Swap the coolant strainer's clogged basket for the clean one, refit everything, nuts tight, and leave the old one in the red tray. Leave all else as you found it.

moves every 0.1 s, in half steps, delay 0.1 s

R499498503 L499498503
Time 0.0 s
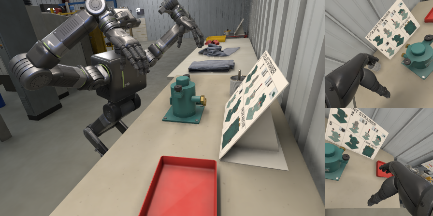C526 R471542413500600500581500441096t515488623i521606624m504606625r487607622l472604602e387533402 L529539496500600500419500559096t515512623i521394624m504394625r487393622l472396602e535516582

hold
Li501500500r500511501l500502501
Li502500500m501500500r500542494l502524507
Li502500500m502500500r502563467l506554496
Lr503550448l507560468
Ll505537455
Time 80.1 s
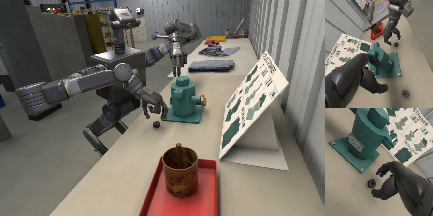C526 R482597426500600500599500487048t515515625i523578626m506578626r490540566l478539560e386555397 L509570483500600500500500600069t515495624i524411626m506412625r490460566l478461560e545536576

L490552551501538502500
L489550553501538502500
L490554551500536500500
L492568543500530500500
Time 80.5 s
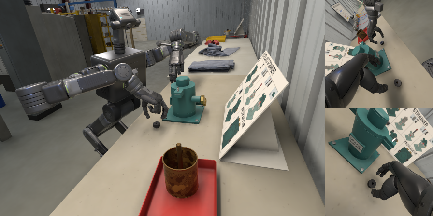C526 R482597426500600500599500487048t515515625i523578626m506578626r490540566l478539560e386555397 L507581493500600500526500597069t515495624i524411626m506412625r490460566l478461560e547547586

L493582533500524500500
L496576519501514502500e500538522
L498556508500506500500e499522510
L499528503
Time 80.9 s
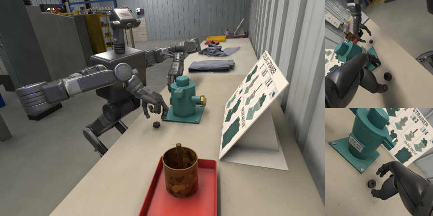C526 R483597426500600500599500487048t515515625i523578626m506578626r490540566l478539560e386555397 L507596497500600500537500593069t515495624i524411626m506412625r490460566l478461560e547555591

hold
hold
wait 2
L498498501
R498500501 L497498499
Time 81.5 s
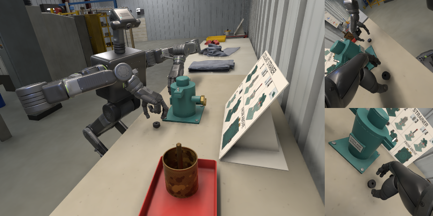C526 R482597426500600500599500487048t515515625i523578626m506578626r490540566l478539560e386555397 L507597497500600500537500593069t515495624i524411626m506412625r490460566l478461560e547556591

R499500498
hold
hold
L498498501
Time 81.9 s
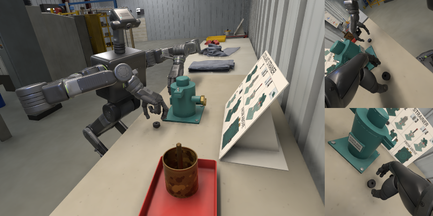C526 R482598426500600500599500487048t515515625i523578626m506578626r490540566l478539560e386555397 L506597497500600500537500593069t515495624i524411626m506412625r490460566l478461560e547556590

hold
Rt500503500i500497500m501497500 L498500501t500498500i500501500m500503500
R498510504t500507499i500495499m500496499 L499512503t500492500i500506500m500508500
R498522504t500502500i500498500m500498500 L498524504t500488500i500510500m500512500
R498534504 L498536504t500489500i500510500m500505500
R499536503t500499500i500501500 L499540503t500497500i500504500m500505500
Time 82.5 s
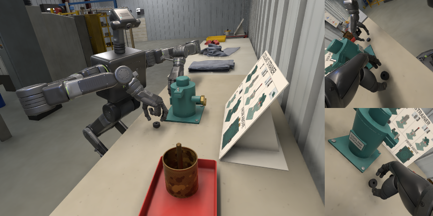C526 R482602426500600500599500487042t515519624i523575626m506575626r490540566l478539560e386556397 L506602497500600500537500593048t515485625i524421626m506422626r490460566l478461560e547558591

R499534503 L499536503t500498500i500504500
R499524503 L499526503t500498499i500503499m500503499
R497512502 L499514503t500488498i499508499m500506498r500499498l500499498
Lt500499500i500502500m500501500r500499500l501500500
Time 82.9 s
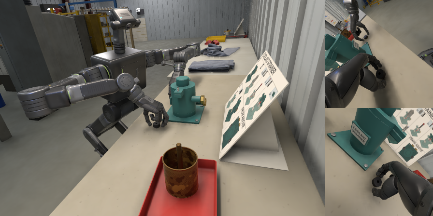C526 R482607426500600500599500487042t515519624i523575626m506575626r490540566l478539560e386558397 L506608497500600500537500593039t515480624i524426625m506426624r490460565l478461559e547561591

L498498501i500499501m500499501r500500501
Li500497500l500500501
hold
Rt500504501i500494500m500494500 Lt500495500i500506500m500505500
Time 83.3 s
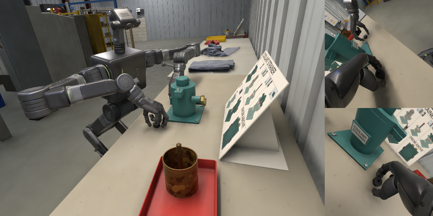C526 R482607426500600500599500487042t515519624i523575626m506575626r490540566l478539560e386558397 L506608497500600500537500593041t515482624i524425625m506425625r490460566l479461560e547561591

R499498503 Li500505500
Rt500505500i500494500m500494500 Lt500495500i500505500m500505500
Rt500506500i500494500m500494500 Lt500496500i500506500m500505500
Rt500506500i500494500m500494500 Lt500496500m500505500
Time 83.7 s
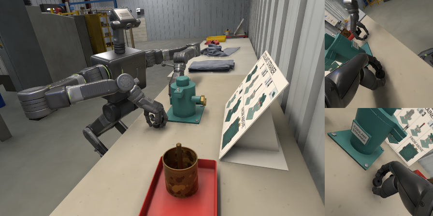C526 R482608426500600500599500487029t515524625i523568626m506568626r490540566l478539560e386558397 L506608497500600500537500593029t515476624i524432626m506431626r490460566l478461560e547561591

Rt500502500i500494500m500494500 Lt500496500i500505500m500505500
Rt500505499i500498499m500498499 Lt500498499i500502499m500501499
Rt501511497i499496498m500496497r500501498l501501498 Lt500492498i499504499m500503498r500500498l501500499
Rt501517495i499495498m500494497r500500497 Lt501487496i499506498m500505497r500500497l501500497
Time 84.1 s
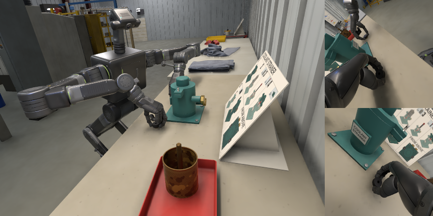C526 R482607426500600500599500487026t515525625i524566625m506566626r490540565l479539559e386558397 L506608497500600500537500593026t515475624i524435625m506433625r490460566l479461560e547561591

Ri499493498m500493497r500500497l501500497 Lt501485496m500507497r500500497
R498488501t501515496i499492498m500492497r500500497l500500497 L498488501i499507498m500507498r500500497l501500497
R498470501r500500497 L498472501r500500497
R500444500r500500497l500500498e501476502 L498446501t501487497r500500497l501500498
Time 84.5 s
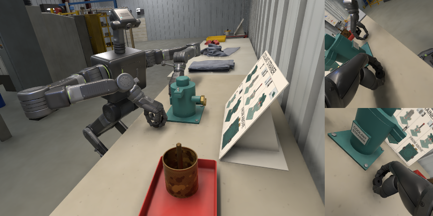C526 R482605426500600500599500487024t515526624i524565625m506566625r490540561l479540556e386558397 L506605497500600500537500593024t515474624i524435625m506434625r490460562l479461556e547560591

R500418500r500500497l501501498e504466502 L501420502r500500497l500500498e497462495
R499398503 L503402498500496500500e497450495
R499390503r500501497l500501498 L505394492500488500500r500499497l500500498e496444486
R504388502 L506398484500478500500e497446481
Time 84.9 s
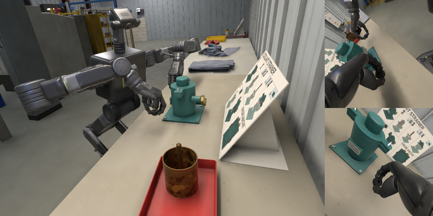C526 R482587426500600500599500487024t515526624i524565625m506566625r490540558l479541553e387551398 L507587496500600500534500594025t515474624i524435625m506434625r490460559l479461554e546551590

R512386504500496500500 L513404475500470500500e497444473
R533396510500488500500r500501499l500501498 L517416470500464500500r500499499l500499499
R558416520500478500500 L515426469500462500500
R580440524500472500500 L518438469500462500500
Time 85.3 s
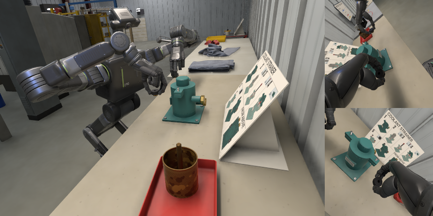C526 R489566428500600500600500495024t515526624i524565625m506566625r490542557l478542551e396542398 L510570491500600500511500599025t515474624i524435625m506434625r490459557l479460552e545540584

R591460527500468500500r499501499 L518452469500462500500r499499499l500499499
R586478526500470500500 L517468470500462500500
R569490522499474498500 L517480470499462498500
R543504515499484498500 L517488470499462498500e489466472
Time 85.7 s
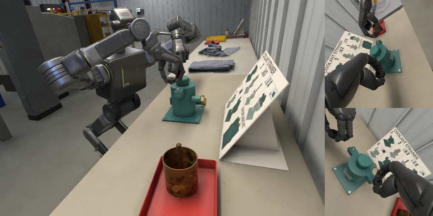C526 R506561433499600500599501516024t515526624i524565625m506566625r490542556l478542551e414538400 L514563484500600500484500599025t515474624i524435625m506434625r490458556l478459551e544533577

R519516507499492498500 L515492469499462498500e488466470
R504518502 L514492470500462500500
Re494500499 L514492470500462500500
R497502502502500499500 L515492469499462498500
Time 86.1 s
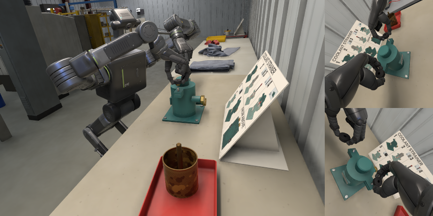C526 R509564434500600500598500520024t515526624i524565625m506566625r490542556l478542551e417539400 L517561477499600500458500591025t515474624i524435625m506434625r490458556l478459551e541526570

L517494470499462498500
L514496474500466500500
L512498478500474500500
L507506486499482498500
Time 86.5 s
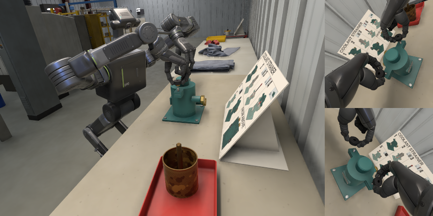C526 R509564434500600500598500520024t515526624i524565625m506566625r490542556l478542551e416539400 L521561471500600500438500578025t515474624i524435625m506434625r490458556l478459551e539522563

L504518495
L501518502500496500500
L499510503
hold
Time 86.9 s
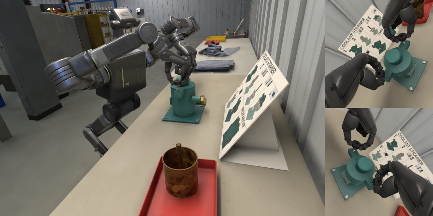C526 R509564434500600500598500520024t515526624i524565625m506566625r490542556l478542551e416539400 L522564470500600500434500575025t515474624i524435625m506434625r490458556l478459551e539522561

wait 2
R499500503 L498500501
R499504503 L497504499
R499506503 L498508501
R498506501 L498506501
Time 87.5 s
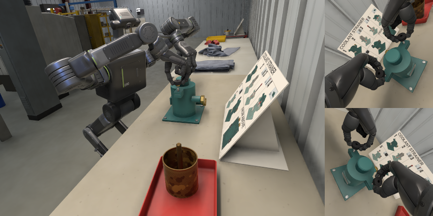C526 R509565434500600500598500520024t515526624i524565625m506566625r490542556l478542551e416539399 L521565470500600500434500575025t515474624i524435625m506434625r490458556l478459551e539523561

R498506501 L499506503
R499508503 L499510503
R499512503 L499514503
R499514503 L499514503
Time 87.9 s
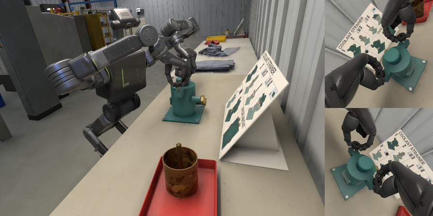C526 R509567434500600500598500520024t515526624i524565625m506566625r490542556l478542551e416540399 L521567470500600500434500575025t515474624i524435625m506434625r490458556l478459551e540524561

L499508503
hold
L497498502
Rt502515496r500501500
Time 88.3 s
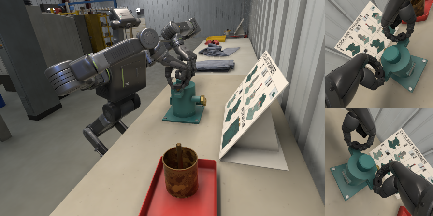C526 R509569434500600500598500520024t515526624i524565625m506566625r490542556l478542551e416541399 L521569470500600500434500575024t515474624i524435625m506434625r490458556l478459551e540524561

hold
R498498501t501508499i500496499m500496499 Lt501493499i500504499m500503499
Rt499500500i500499500m500500501r500499500 Lt501500500i500501500m500501500
Rt500499500i500501500m500501500 Lt500501500i500499500m500499500
Rt500499500i500502500m500502500 Lt500502500i500498500m500498500
